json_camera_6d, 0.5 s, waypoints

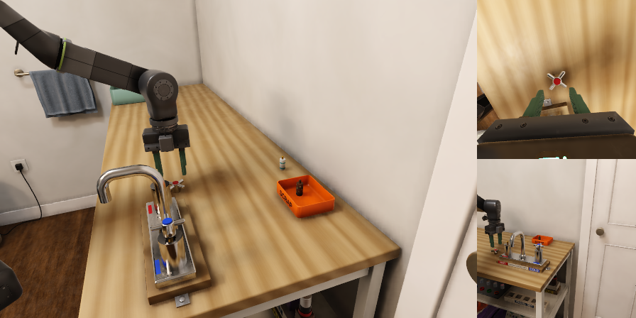R -177 33 803, 5 90 43, 98 -12 14, 50. Camera 1262, -5 -90 -44
{"arm": {"position": [-0.177, 0.033, 0.803], "rotation": [-0.181, -0.420, 0.889, 0.982, -0.120, 0.144], "gripper": 0.050}}

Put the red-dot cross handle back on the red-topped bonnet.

{"arm": {"position": [-0.176, 0.049, 0.826], "rotation": [-0.241, -0.412, 0.879, 0.969, -0.145, 0.198], "gripper": 0.050}}
